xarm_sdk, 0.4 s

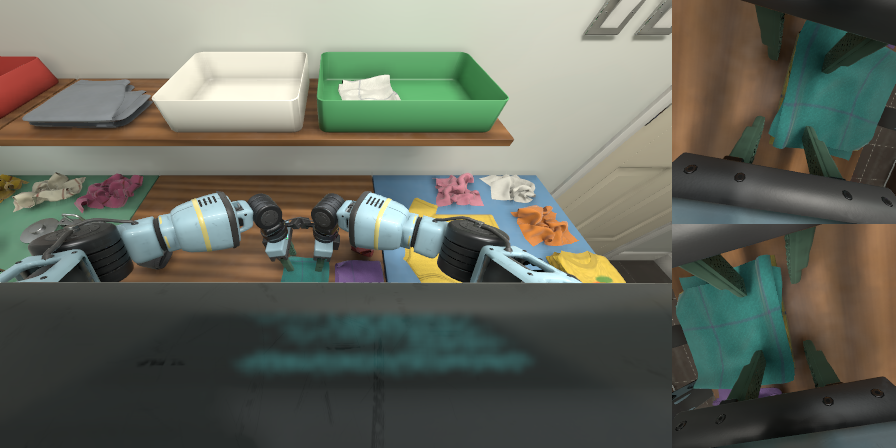R 398 52 798, -15 17 -97, 99 0 -15, 49. L 399 141 799, -15 -18 -97, -99 0 15, 49. Base. Head 0 54. Camera 82 0 1433, 58 0 -81, 0 -100 0
right.set_servo_cartesian([398.4, 52.2, 798.5, -171.2, -9.6, 88.5])
right.set_gripper_position(382)
left.set_servo_cartesian([398.8, 140.7, 798.6, 171.0, -10.2, -88.1])
left.set_gripper_position(381)
base.move(0.0, 0.0, 0.0)
head.move(0.1, 54.4)

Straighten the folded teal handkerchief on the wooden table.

right.set_servo_cartesian([393.4, 52.2, 796.4, -169.2, -9.6, 88.1])
right.set_gripper_position(274)
left.set_servo_cartesian([394.3, 140.9, 796.6, 168.8, -10.5, -87.7])
left.set_gripper_position(273)
base.move(0.2, 0.0, 0.0)
head.move(0.0, 54.3)
